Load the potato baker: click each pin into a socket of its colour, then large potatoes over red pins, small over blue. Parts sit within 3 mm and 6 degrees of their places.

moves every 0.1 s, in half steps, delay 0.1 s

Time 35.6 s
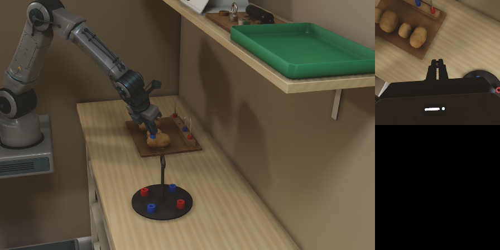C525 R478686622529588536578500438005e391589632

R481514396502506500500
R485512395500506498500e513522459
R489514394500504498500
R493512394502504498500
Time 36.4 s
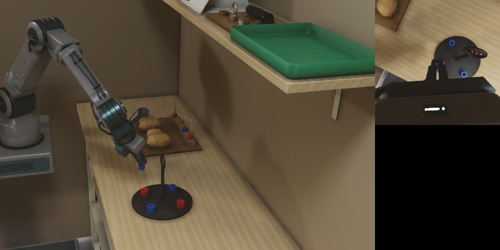C525 R473691577533587537574500433005e397601611

R545512413500504498500
R546520427500504498500
R532530453
R518536476
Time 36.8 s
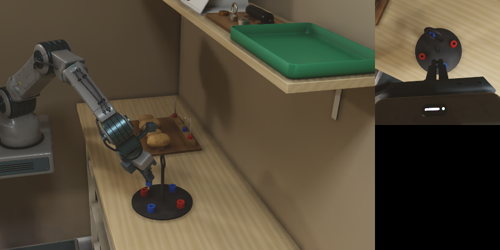C525 R481693559534587536572500431005e404616599

R507524493
hold
hold
hold
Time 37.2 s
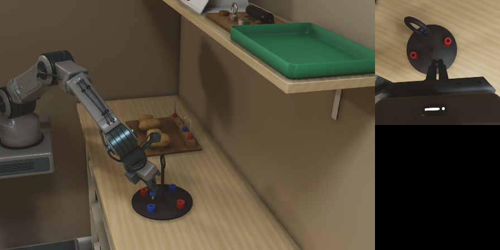C525 R483698555535587536572500431005e406621597

R496518501
R492536499
R494534499502502500500
R498520500
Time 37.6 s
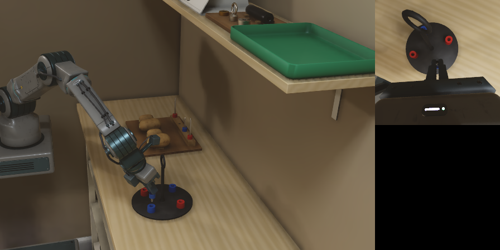C525 R482703555535587536572500430005e406622596

R500514502500500500500
R500518502
R500526500
R500532500
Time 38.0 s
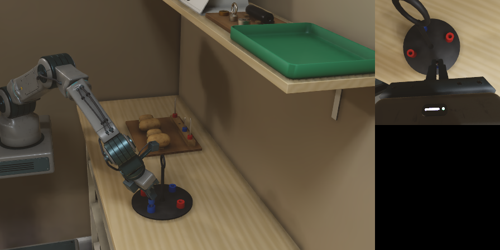C525 R482706555535587536572500430005e407623595

R500534500
R500534500
hold
hold
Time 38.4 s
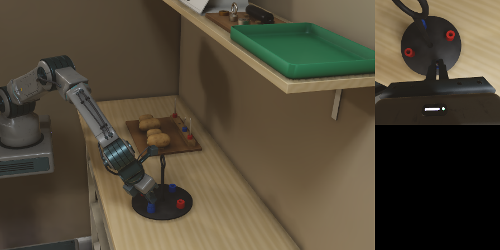C525 R482709556536586536572499430006e407624594

R500516500
R500508500
R500502500
R500496500
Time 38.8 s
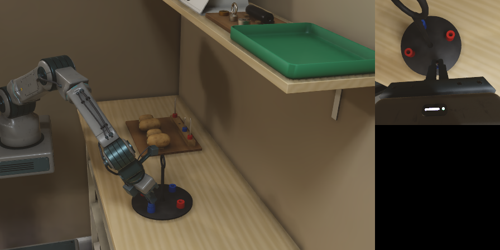C525 R482709556535586536572500430005e407624594

hold
hold
R500496500500500500529
hold
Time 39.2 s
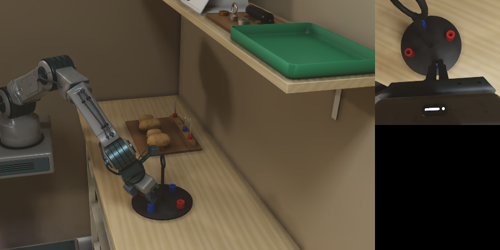C525 R482709556535587536572500430005e407624595

hold
hold
R495486497500502500500
R490460492500506500500
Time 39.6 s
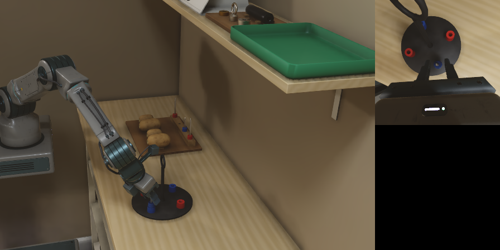C525 R482708555535587536571500430034e407624595

R488430492500516500500
R490408500500526500500e479438538
R495398515498532502500
R501398530498534502500
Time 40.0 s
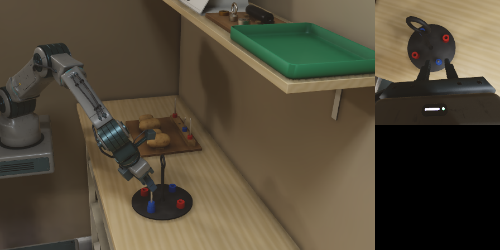C525 R480693555540587531561500421034e403615599

R508406543499534504500
R514416556499534504500
R524434575499534504500
R530454586497534507500
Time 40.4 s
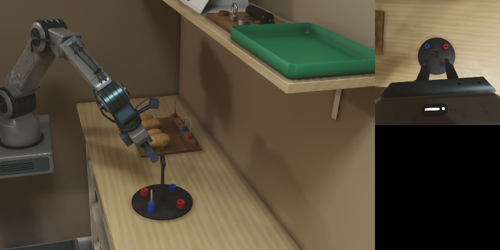C525 R483674565544588519539500408034e399601613

R533474594497534507500
R536490597499534506500
R536502599499534506500
R538510599501532504500
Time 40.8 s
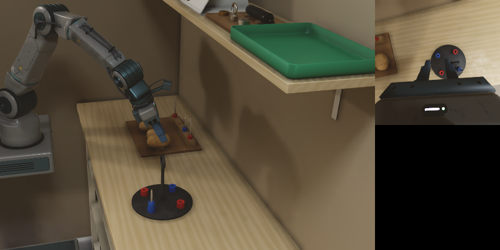C525 R490669584544590507516500401034e396592630

R536514599500532502500
R530518600500530500500
R525518601500528498500
R521518602499528496500
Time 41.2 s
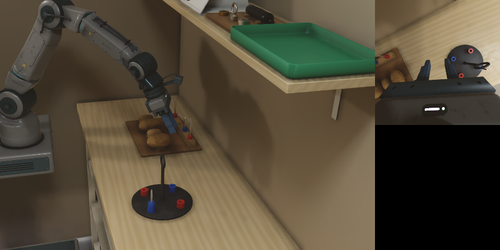C525 R497672605544590497493500400034e397590643

R517520603499528494500
R515520603499526492500
R508522602499524492500
R506522601497522492500
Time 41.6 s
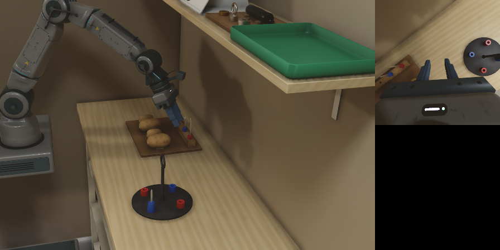C525 R501676627547588488474500403034e396589657

R503524603497522492500
R499526604497522492500e493516597
R498526602497520492500e494524601
R498528602497518492500e494530601
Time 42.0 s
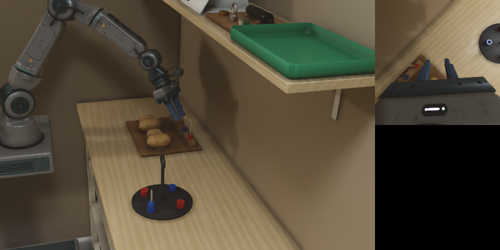C525 R501681648549585478460500409034e396591674

R501530597497516494500
R502534591497514496500
R507536570498510498500
R510536545500508498500
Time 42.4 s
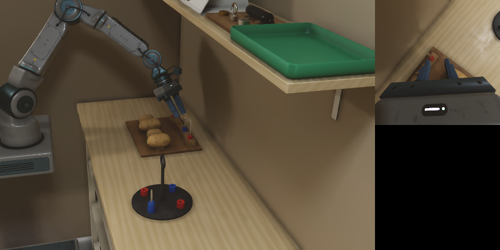C525 R501688669549582471450500413034e395598694

R512528522
hold
R500504502500500500500
hold
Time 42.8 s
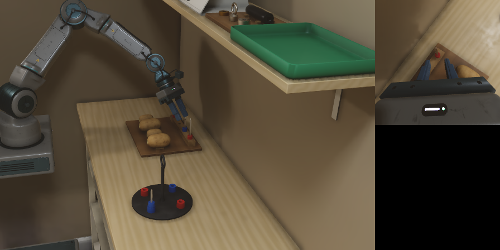C525 R503692673549582470448500415034e397603700

hold
R515522491
R527544483
R535556479
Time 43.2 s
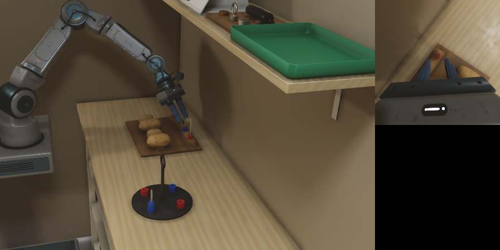C525 R505695672549582470447500415034e398604700

R531552480
R524540485
R516530489
R509514494
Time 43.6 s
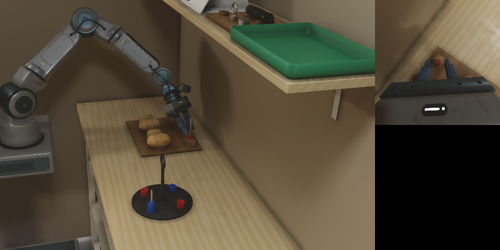C525 R511705668549582470447500415034e407611699

hold
hold
R500500500500500500466
R500500500
hold
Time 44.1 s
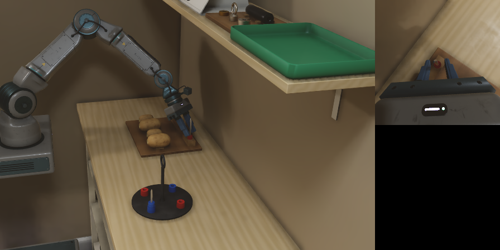C525 R511706668549582470448500415026e409612699

hold
hold
hold
R500472500
R499446494500502500500
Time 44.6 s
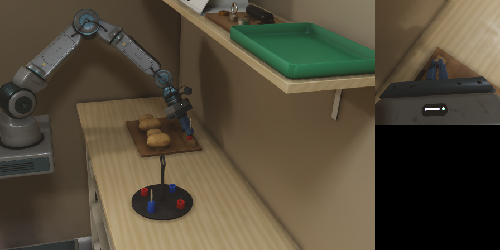C525 R511706668549582470448500415005e409612699

R499440462500514500500
R498456423500524500500
R498478399500532500500
R496490389500536500500
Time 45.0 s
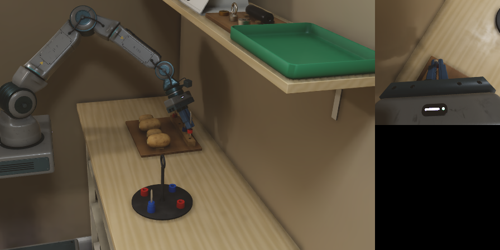C525 R511695658545582465438500422005e407608696

R496500391500538500500
R497504395500538500500
R495504397498538500500
R494504399498538500500
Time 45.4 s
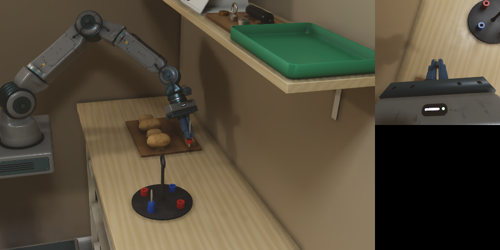C525 R510695635534582454419500441005e414612692

R492504402500538500500
R492502402500538500500
R493502404500538500500
R493502406500538500500
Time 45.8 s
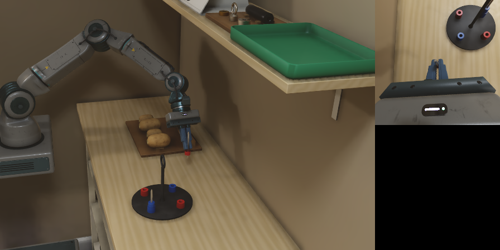C525 R509696612518582446405500469005e425621684

R491500404500538500500
R490496402500536500500
R490496400500536500500
R490496398500538500500
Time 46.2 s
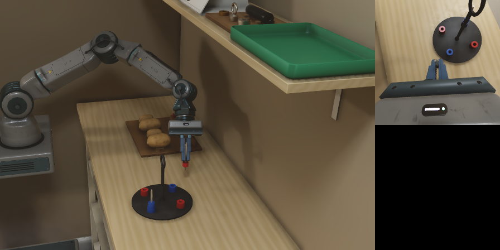C525 R507696594504582443400500493005e431627676

R489496396498538500500
R489496394498536500500
R490504400500532498500
R492514410500526498500
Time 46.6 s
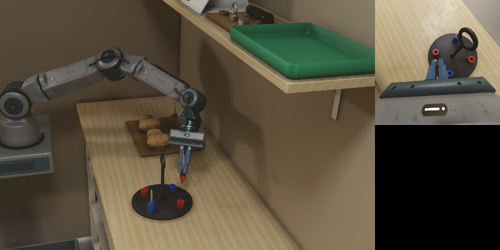C525 R504695572488582444402500520005e439637658

R495528440500520500500
R496534468500512500500
R498524490500506500500
hold
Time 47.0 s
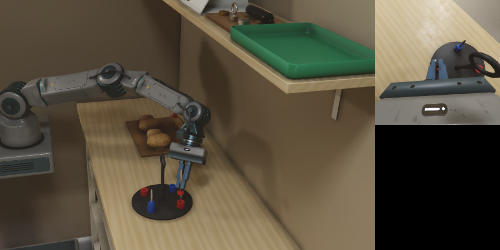C525 R503701561482582446405500532005e442646643

R500500500
hold
R500500500
R500504502
R503506504
R503510504
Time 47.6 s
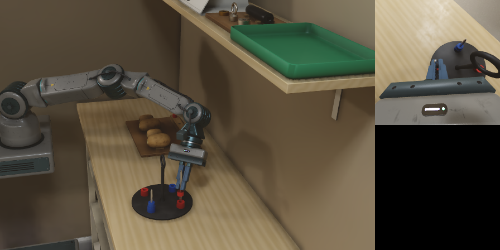C525 R503702561481582446405500533005e442647643

R500512502
R500516500
R500518500
R500524500
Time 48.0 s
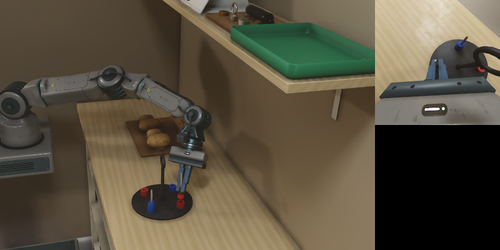C525 R504704562481582446405500533005e442648643

R500530500
R500534500
R500532500
R500528498
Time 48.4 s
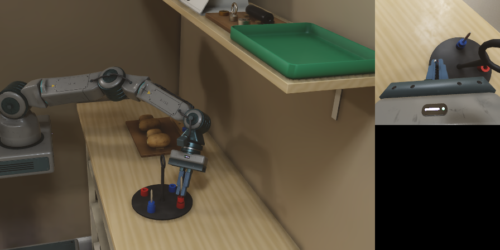C525 R504708562482582445405501532005e443650643

hold
R500516498
R500506498
R500500498
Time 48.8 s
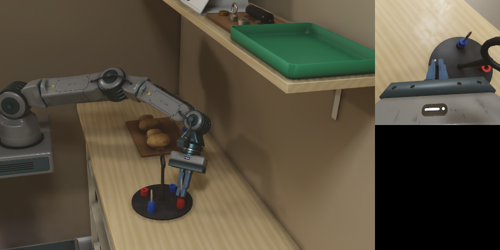C525 R504708562482582445405500532005e443650643

R500496500
hold
hold
R498496500500500500529
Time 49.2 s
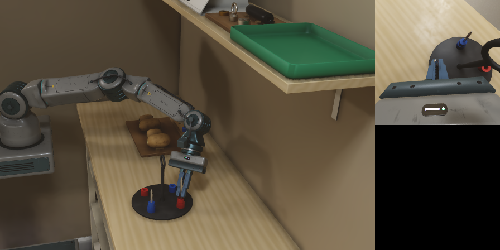C525 R504708562481582446405500532005e443650643

hold
R500496500
hold
R501490506500498500500
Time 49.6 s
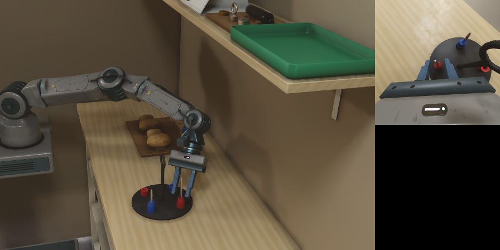C525 R504707561481582446405500532034e443650643

R504466520500494500500e498480523
R508448543500488500500e494466548
R509448572500480500500e487446576
R505460593502474500500e478434593
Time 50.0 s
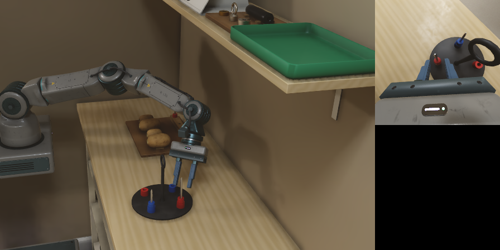C525 R505700567485582445404500527034e442646648

R503472603502470500500
R499486606502470500500
R499498606502468500500
R497502608502466500500
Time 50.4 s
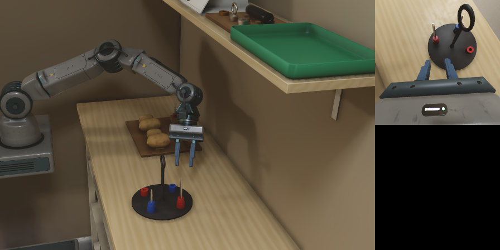C525 R505695589497583444400500505034e436632668

R497502608502464502500
R497500608502464502500
R497500606502464502500
R497498608502464500500
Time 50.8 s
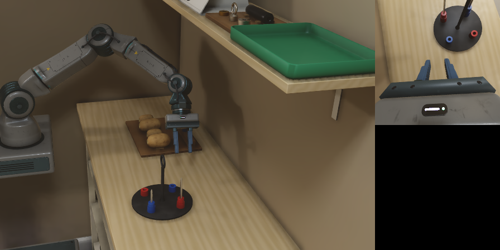C525 R505696612511584446402500479034e426622683

R495494609504464499500
R493492609504464501500
R491488607502466502500
R491486607500466502500
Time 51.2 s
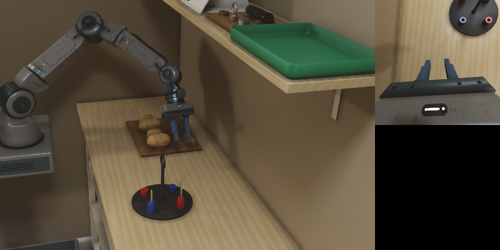C525 R504694634525585453411500454034e415613692

R489484608502466502500
R485484606502466502500
R484484604502468502500
R483486607502468502500e453480521
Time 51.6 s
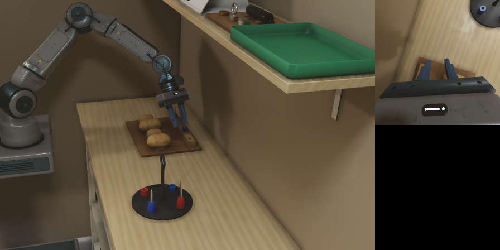C525 R501691657535585461425500434034e404606698

R485486608502470502500e455484520
R486490604500474502500
R489494596500476502500
R496506578502480502500
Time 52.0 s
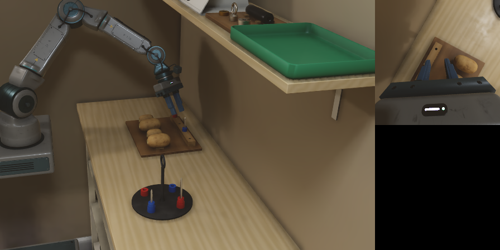C525 R498689679541586469440500420034e394603702

R503516552502486502500
R507520527500492500500
R504512509500496500500
hold
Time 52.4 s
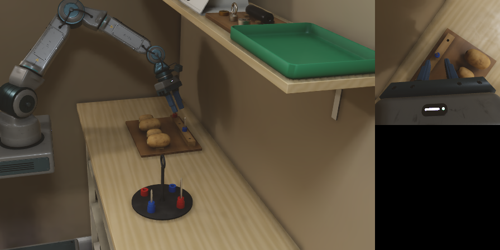C525 R499691689543586473448500415034e393604704

hold
hold
R513524494
R526548485
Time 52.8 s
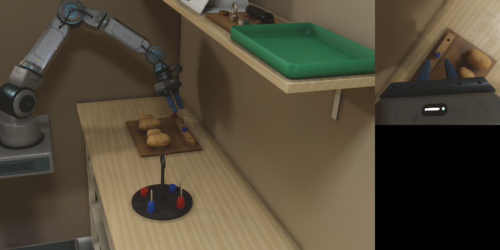C525 R499692689543587474448500414034e393603704

R533560480
R529556482
R522544486
R515532491
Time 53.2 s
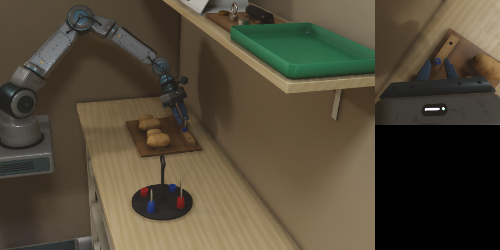C525 R505704685543587474448500415034e402610704

R507516495
hold
hold
R500500500500500500466
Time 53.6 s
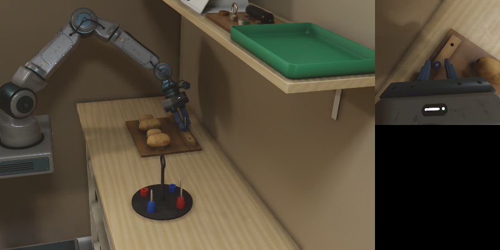C525 R506707684543587474448500415034e405612704

hold
hold
hold
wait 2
R500472500
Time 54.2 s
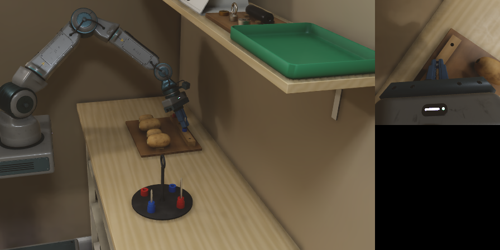C525 R506707684543587474448500415005e405612704

R499446494500502500500
R496440464500508500500
R493454430500516500500
R493474404500520500500
